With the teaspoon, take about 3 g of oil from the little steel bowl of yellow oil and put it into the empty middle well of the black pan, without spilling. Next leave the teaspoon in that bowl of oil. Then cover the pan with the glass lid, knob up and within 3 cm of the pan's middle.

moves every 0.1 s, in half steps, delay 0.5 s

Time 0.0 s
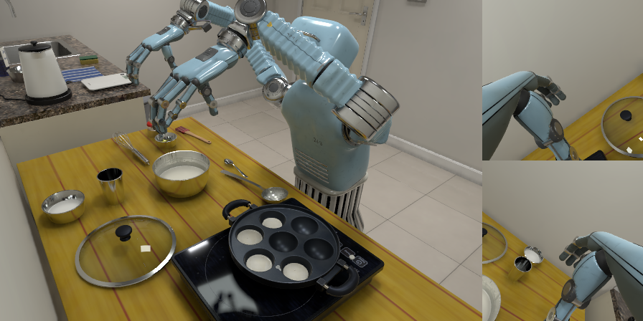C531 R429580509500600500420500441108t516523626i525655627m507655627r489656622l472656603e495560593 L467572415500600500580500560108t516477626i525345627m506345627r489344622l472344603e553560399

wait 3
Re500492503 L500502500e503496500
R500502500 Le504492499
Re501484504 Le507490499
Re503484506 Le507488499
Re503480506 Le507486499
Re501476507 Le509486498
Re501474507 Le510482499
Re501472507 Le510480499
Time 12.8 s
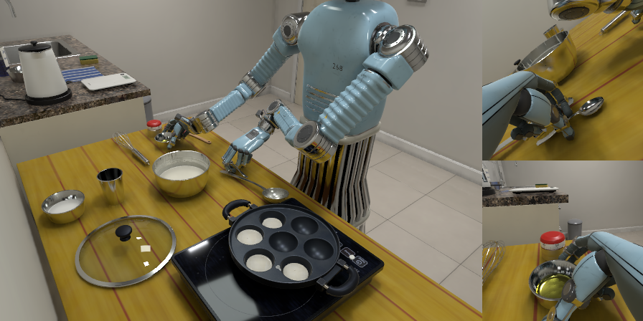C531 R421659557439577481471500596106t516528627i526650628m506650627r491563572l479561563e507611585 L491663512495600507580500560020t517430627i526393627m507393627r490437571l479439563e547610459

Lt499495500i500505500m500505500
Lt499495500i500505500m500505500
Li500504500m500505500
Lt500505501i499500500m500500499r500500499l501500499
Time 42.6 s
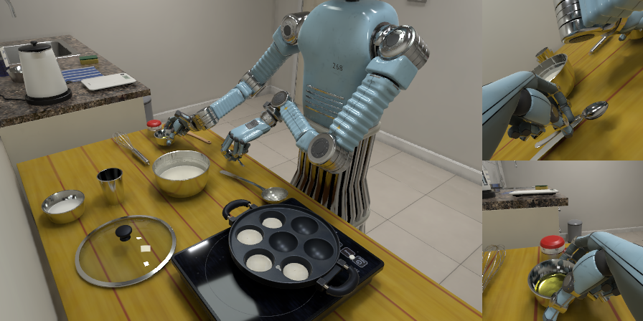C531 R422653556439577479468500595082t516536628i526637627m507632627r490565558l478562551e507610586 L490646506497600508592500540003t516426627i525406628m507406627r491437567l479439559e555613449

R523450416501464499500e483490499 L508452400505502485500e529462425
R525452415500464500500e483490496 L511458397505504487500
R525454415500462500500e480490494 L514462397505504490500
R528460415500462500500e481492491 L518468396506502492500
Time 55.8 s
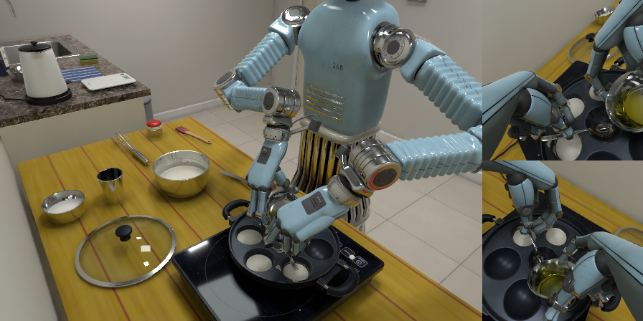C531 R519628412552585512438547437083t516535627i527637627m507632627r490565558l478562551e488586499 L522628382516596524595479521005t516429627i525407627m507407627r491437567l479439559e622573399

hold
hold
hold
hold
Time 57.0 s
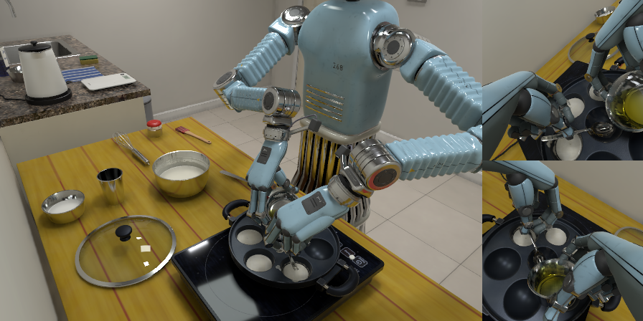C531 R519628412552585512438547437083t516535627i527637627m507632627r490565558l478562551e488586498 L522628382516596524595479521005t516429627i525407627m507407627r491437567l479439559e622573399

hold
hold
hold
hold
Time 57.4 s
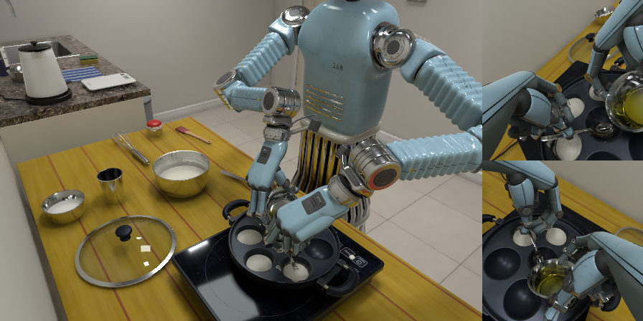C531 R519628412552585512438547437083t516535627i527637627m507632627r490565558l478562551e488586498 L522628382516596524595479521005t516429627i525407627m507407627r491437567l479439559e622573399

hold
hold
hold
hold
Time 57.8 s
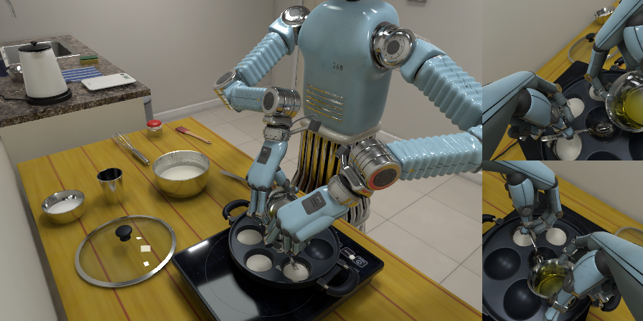C531 R519628412552585512438547437083t516535627i527637627m507632627r490565558l478562551e488586498 L522628382516596524595479521005t516429627i525407627m507407627r491437567l479439559e622573399

hold
hold
hold
hold
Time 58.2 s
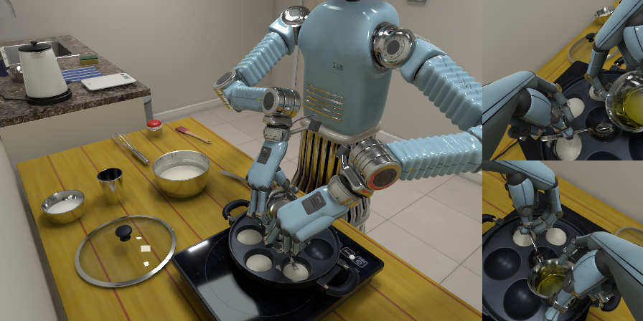C531 R519628412552585512438547437083t516535627i527637627m507632627r490565558l478562551e488586498 L522628382516596524595479521005t516429627i525407627m507407627r491437567l479439559e622573399

hold
hold
hold
hold
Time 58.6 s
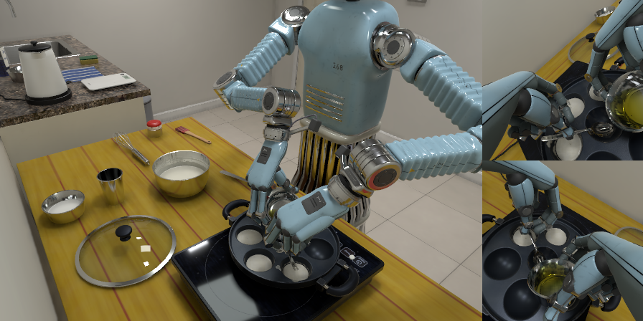C531 R519628412552585512438547437083t516535627i527637627m507632627r490565558l478562551e488586498 L522628382516596524595479521005t516429627i525407627m507407627r491437567l479439559e622573399

hold
hold
hold
hold
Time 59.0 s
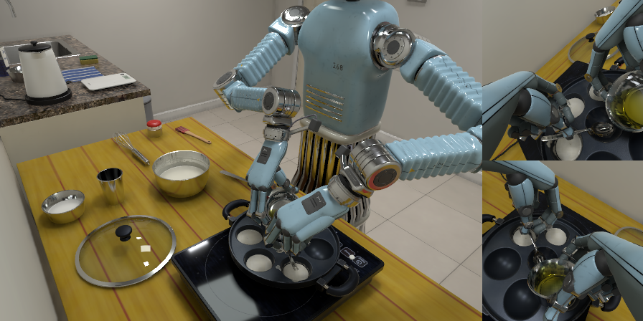C531 R519628412552585512438547437083t516535627i527637627m507632627r490565558l478562551e488586498 L522628382516596524595479521005t516429627i525407627m507407627r491437567l479439559e622573399

hold
hold
hold
hold
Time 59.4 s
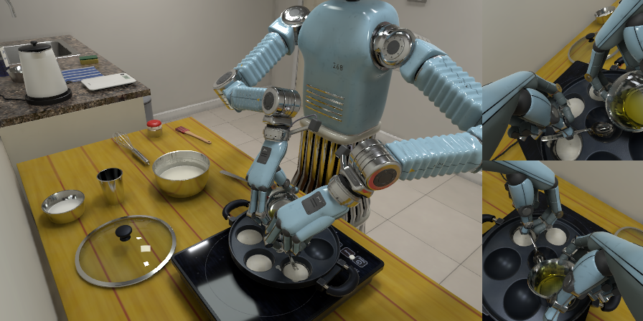C531 R519628412552585512438547437083t516535627i527637627m507632627r490565558l478562551e488586498 L522628382516596524595479521005t516429627i525407627m507407627r491437567l479439559e622573399

hold
hold
hold
hold
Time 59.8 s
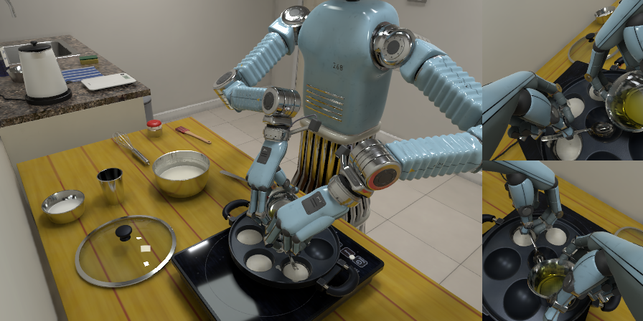C531 R519628412552585512438547437083t516535627i527637627m507632627r490565558l478562551e488586498 L522628382516596524595479521005t516429627i525407627m507407627r491437567l479439559e622573399

hold
hold
hold
hold
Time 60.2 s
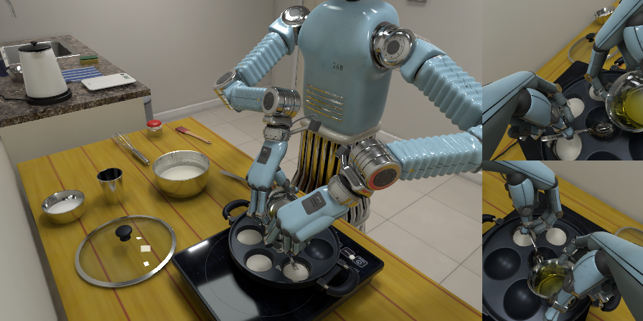C531 R519628412552585512438547437083t516535627i527637627m507632627r490565558l478562551e488586498 L522628382516596524595479521005t516429627i525407627m507407627r491437567l479439559e622573399

hold
hold
hold
hold
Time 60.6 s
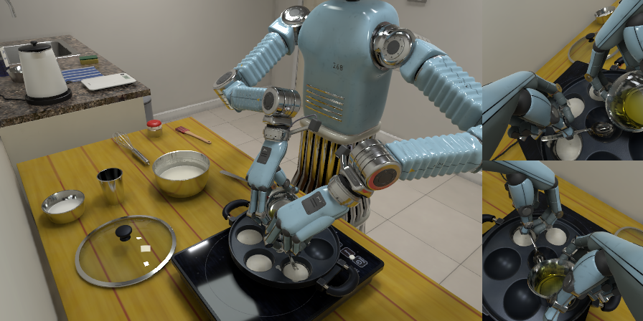C531 R519628412552585512438547437083t516535627i527637627m507632627r490565558l478562551e488586498 L522628382516596524595479521005t516429627i525407627m507407627r491437567l479439559e622573399

hold
hold
hold
hold
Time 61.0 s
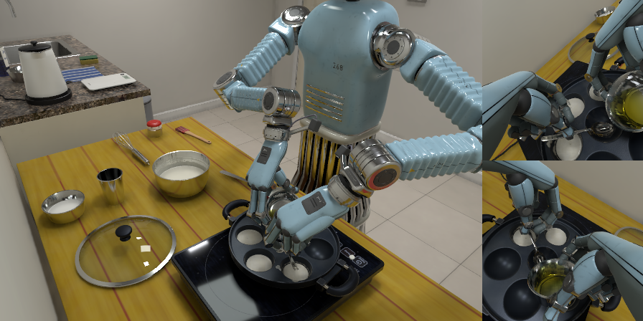C531 R519628412552585512438547437083t516535627i527637627m507632627r490565558l478562551e488586498 L522628382516596524595479521005t516429627i525407627m507407627r491437567l479439559e622573399

hold
hold
hold
hold
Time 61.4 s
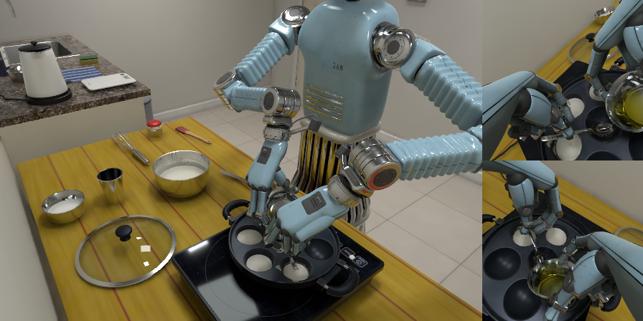C531 R519628412552585512438547437083t516535627i527637627m507632627r490565558l478562551e488586498 L522628382516596524595479521005t516429627i525407627m507407627r491437567l479439559e622573399

hold
hold
hold
hold
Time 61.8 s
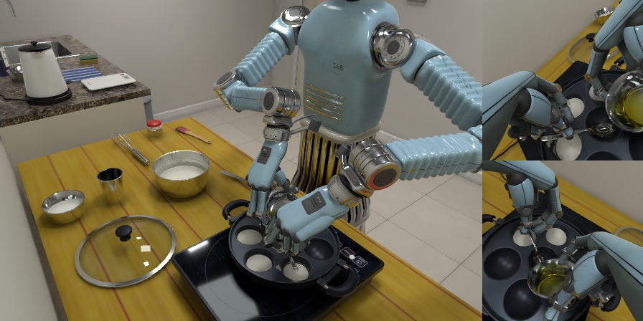C531 R519628412552585512438547437083t516535627i527637627m507632627r490565558l478562551e488586498 L522628382516596524595479521005t516429627i525407627m507407627r491437567l479439559e622573399

hold
hold
hold
hold
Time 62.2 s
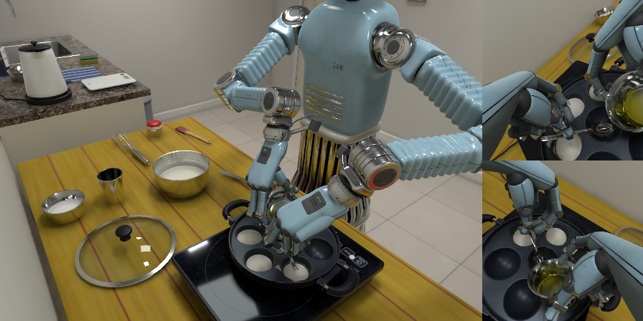C531 R519628412552585512438547437083t516535627i527637627m507632627r490565558l478562551e488586498 L522628382516596524595479521005t516429627i525407627m507407627r491437567l479439559e622573399

hold
hold
hold
hold
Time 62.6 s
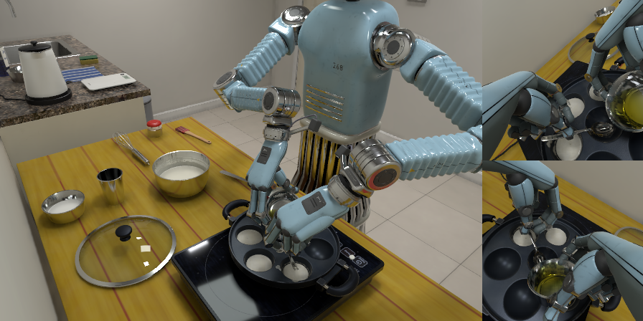C531 R519628412552585512438547437083t516535627i527637627m507632627r490565558l478562551e488586498 L522628382516596524595479521005t516429627i525407627m507407627r491437567l479439559e622573399

hold
hold
hold
hold
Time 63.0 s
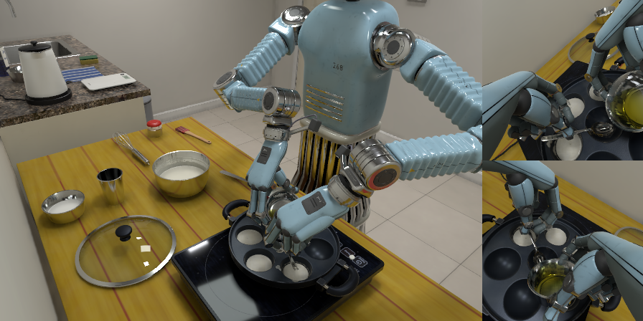C531 R519628412552585512438547437083t516535627i527637627m507632627r490565558l478562551e488586498 L522628382516596524595479521005t516429627i525407627m507407627r491437567l479439559e622573399

hold
hold
hold
hold
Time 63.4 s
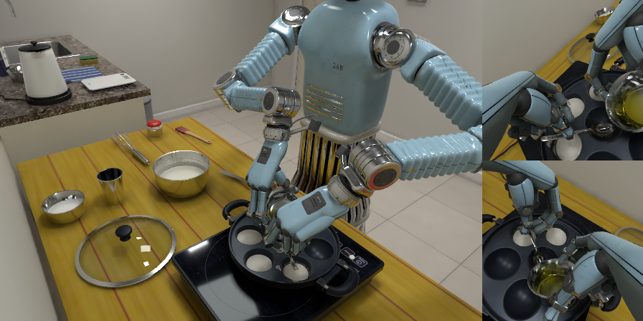C531 R519628412552585512438547437083t516535627i527637627m507632627r490565558l478562551e488586498 L522628382516596524595479521005t516429627i525407627m507407627r491437567l479439559e622573399

hold
hold
hold
hold
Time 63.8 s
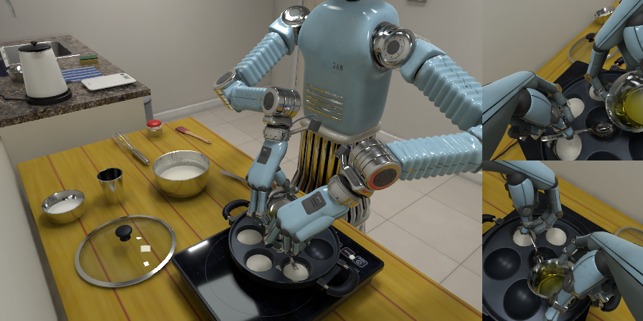C531 R519628412552585512438547437083t516535627i527637627m507632627r490565558l478562551e488586498 L522628382516596524595479521005t516429627i525407627m507407627r491437567l479439559e622573399

hold
hold
hold
hold
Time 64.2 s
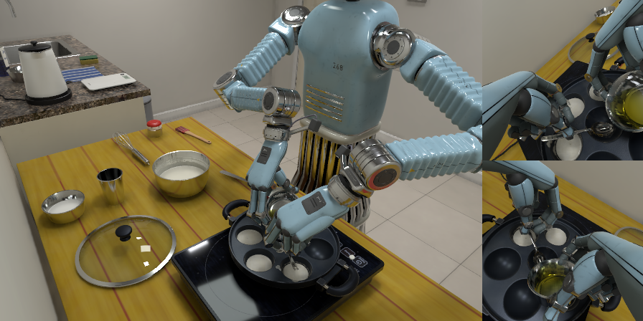C531 R519628412552585512438547437083t516535627i527637627m507632627r490565558l478562551e488586498 L522628382516596524595479521005t516429627i525407627m507407627r491437567l479439559e622573399

hold
hold
hold
hold
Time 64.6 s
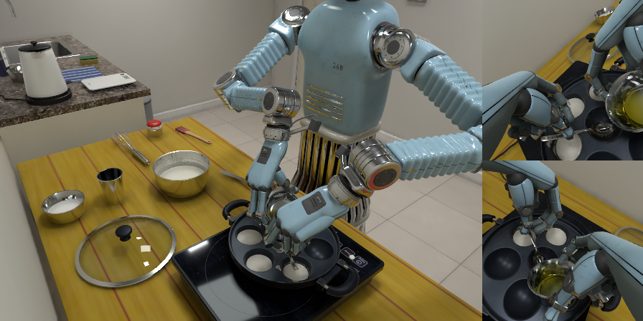C531 R519628412552585512438547437083t516535627i527637627m507632627r490565558l478562551e488586498 L522628382516596524595479521005t516429627i525407627m507407627r491437567l479439559e622573399

hold
hold
hold
hold
